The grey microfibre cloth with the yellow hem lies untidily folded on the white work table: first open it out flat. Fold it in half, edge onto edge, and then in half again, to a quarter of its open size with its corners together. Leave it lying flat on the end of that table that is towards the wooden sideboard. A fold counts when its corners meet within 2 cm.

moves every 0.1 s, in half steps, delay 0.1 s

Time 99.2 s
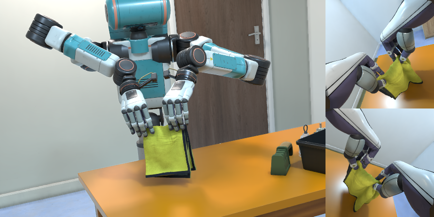C511 R481584586524596486507484402000t522542622i526560622m504550624r487548620l472550606e399505645 L501582582497600492547509588007t514467623i521444621m503446624r488452620l472450606e575556660

R509500432495466493500 L507494461493468494500i500497501e474490478
R508502434495466493500 L507494461493468494500
R508502434495468493500 L507494461493466492500i500499500
R508500444495474495500 L505496468495472493500i500504499
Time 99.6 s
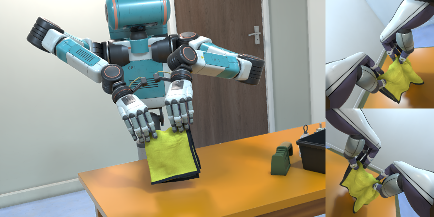C511 R483585572531595490531480407000t522542622i525561623m504550624r487548620l472550606e400508643 L503580573505599487523511597008t515467623i521441622m503446624r488452620l472450606e569554655

R505494458493482494500 L505496479497482497500i500503499
R505492468493486494500e552484495 L505496485497486497500i500499500
R504496472497486497500e544494495 L501496484497486497500
R506498471498484498500e521520490 L502498482497486497500
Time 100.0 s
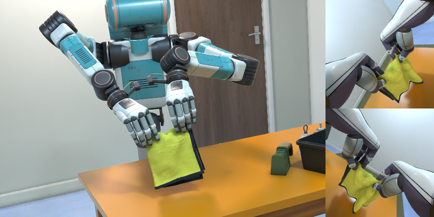C511 R484584562536593491543474414000t522543622i525561623m504549624r487548620l472550606e412504642 L504580568510599486509513599007t515467623i521442622m503446624r488452620l472450606e564554652

R503504458498478498500e518546482 L505496477497480495500i500499501
R504504446498472498500e526566477 L505496468497474495500
R504502454497478497500e525560481 L504496472497478495500
R502500472497486497500 L503496484497486497500i500502500
